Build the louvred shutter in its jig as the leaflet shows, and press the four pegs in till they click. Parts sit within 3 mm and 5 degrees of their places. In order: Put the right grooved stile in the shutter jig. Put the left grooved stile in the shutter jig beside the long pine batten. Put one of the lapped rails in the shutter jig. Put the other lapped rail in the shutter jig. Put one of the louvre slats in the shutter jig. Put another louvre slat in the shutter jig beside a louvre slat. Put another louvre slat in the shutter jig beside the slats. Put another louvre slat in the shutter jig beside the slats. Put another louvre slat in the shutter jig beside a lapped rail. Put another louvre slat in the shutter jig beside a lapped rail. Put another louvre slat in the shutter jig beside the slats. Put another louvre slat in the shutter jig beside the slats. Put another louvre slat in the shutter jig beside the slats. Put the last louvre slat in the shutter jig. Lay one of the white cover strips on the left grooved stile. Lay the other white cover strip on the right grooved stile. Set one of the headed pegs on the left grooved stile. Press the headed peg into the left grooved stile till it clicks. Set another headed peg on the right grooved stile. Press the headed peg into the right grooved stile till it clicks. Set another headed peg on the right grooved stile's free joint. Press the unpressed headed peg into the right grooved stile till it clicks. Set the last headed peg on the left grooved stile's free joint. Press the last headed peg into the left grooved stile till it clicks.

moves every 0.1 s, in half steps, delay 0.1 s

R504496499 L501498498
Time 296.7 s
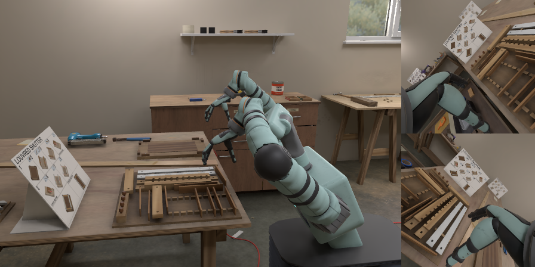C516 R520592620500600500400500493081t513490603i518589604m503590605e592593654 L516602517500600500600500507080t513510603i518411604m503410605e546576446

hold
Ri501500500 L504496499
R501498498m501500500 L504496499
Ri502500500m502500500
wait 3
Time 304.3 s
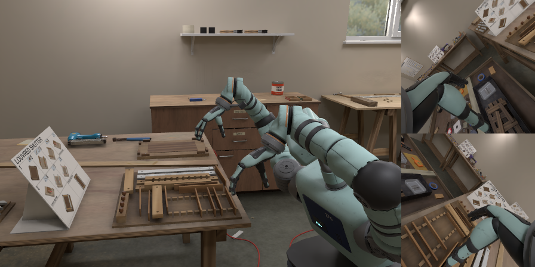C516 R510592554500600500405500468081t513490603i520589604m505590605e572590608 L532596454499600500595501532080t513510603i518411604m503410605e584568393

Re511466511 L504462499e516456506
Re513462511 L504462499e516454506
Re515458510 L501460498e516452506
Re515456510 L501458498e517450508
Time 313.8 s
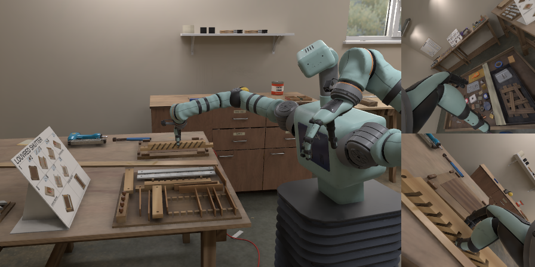C516 R472628655501600501495499600029t514518605i520559606m505559605e546573651 L565562431501600501583499555080t513510603i518411604m503410605e640557408

L507490517 B498432482
B498434482
B498436483
B498441485
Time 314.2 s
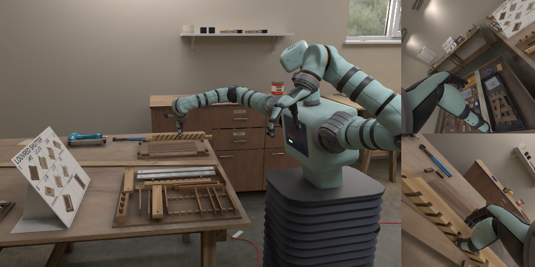C516 R473629691500600499500501600029t514518605i520559606m505559605e545573685 L555561463500600500586500551080t513510603i518411604m503410605e627558437

B499447486
B499452487
B499459489
B499466492
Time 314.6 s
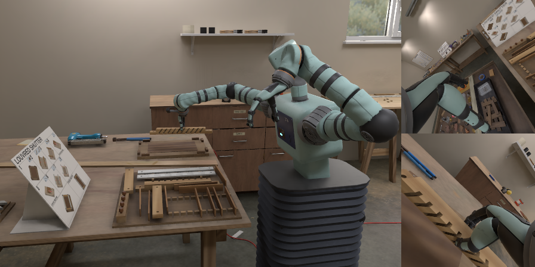C516 R474629723500600500505500600029t514518605i520559606m505559605e546573712 L545561492500600500588500547080t513510603i518411604m503410605e617558461

Rt501520495 B500475494
B500484496
hold
hold
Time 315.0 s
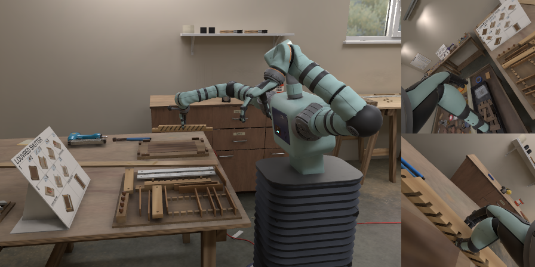C516 R475629735501600500506500600029t513518605i520559606m505559605e547573725 L543561503500600500589500546080t513510603i518411604m503410605e613558473

hold
hold
hold
R486498510500494500500
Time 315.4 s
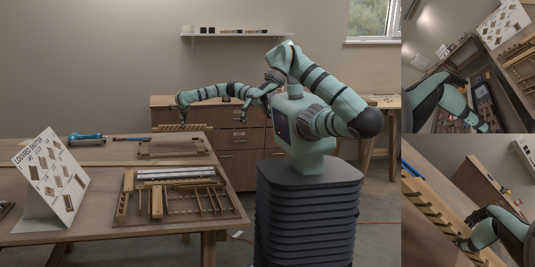C516 R475628734500600500506500600029t513518605i520559606m505559605e547573725 L543561501500600500589500546080t513510603i518411604m503410605e612558473

R467498517500488500500
R444506524501482502500
R430518532501478502500
R443536526501480502500
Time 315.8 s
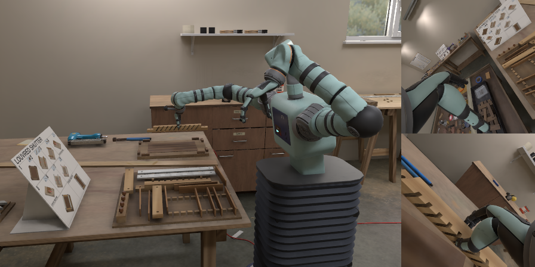C516 R466630739501600500496500600029t513518605i520559606m505559605e543576722 L543561502500600500589500546080t513510603i518411604m503410605e612557473

R466550518501486504500
R484546511
R497536503
R502518499
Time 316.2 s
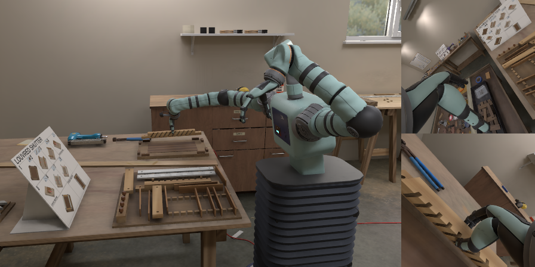C516 R458641743500600500488500599029t513518605i520559606m505559605e536584717 L542561502500600500589500546080t513510603i518411604m503410605e612558473

R503502497
hold
hold
R502500499501496502500
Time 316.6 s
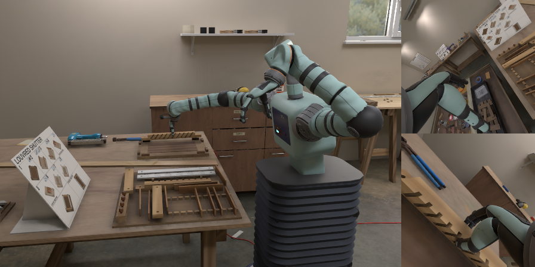C516 R458643743499600500488500599029t513518605i520559606m505559605e536585717 L543561502500600500589500546080t513510603i518411604m503410605e613558473

R502506499502494501500
R504510499t500520495i499489497
R501510498
R499504498
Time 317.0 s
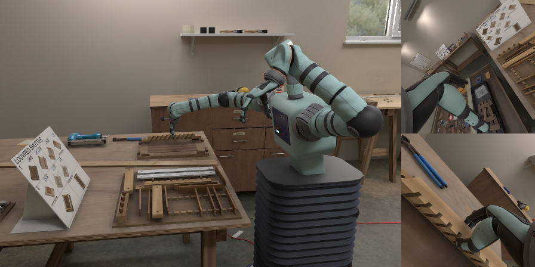C516 R458645743499600501485499599029t512518604i520559606m505559605e537586717 L543561502500600500589500546080t513510603i518411604m503410605e612558473

R498500499
R498500499
R502500499499500502500
R504502499499500504500
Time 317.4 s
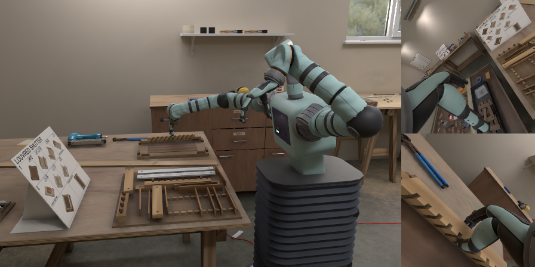C516 R458646743499600501485499599029t511518604i520559605m505559605e536587716 L543561502500600500589500546080t513510603i518411604m503410605e612558473

R502504501499500504500t503520494
R503502503
R503504503501500502500
R503508503
